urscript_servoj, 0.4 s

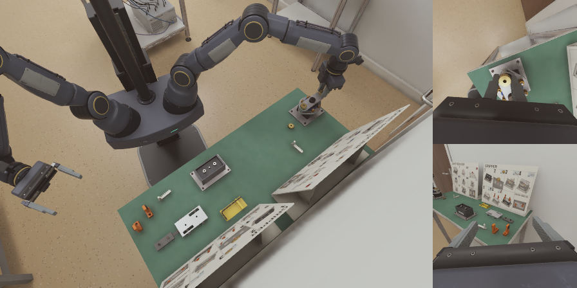R joints 36 4 -13 116 68 79 41, 406 -312 213, 68 71 -20, 73 -67 11, 110. L joints 50 33 -6 51 -8 80 -158, 362 680 101, 0 0 -100, 97 -25 0, 23. Torso joints 472. Base. Camera 777 53 890, -43 15 -89, 41 91 -4
servoj([0.6357, 0.0704, -0.2241, 2.0237, 1.1912, 1.3720, 0.7088]) # right
rq_move(0) # right
servoj([0.8649, 0.5795, -0.1069, 0.8863, -0.1476, 1.3899, -2.7602]) # left
rq_move(202) # left
set_torso([0.472])
set_base([0.000, 0.000, 0.0000])

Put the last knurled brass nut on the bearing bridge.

servoj([0.8636, 0.5804, -0.1063, 0.8852, -0.1463, 1.3890, -2.7576]) # left
rq_move(168) # left
set_base([0.000, 0.000, -0.0001])
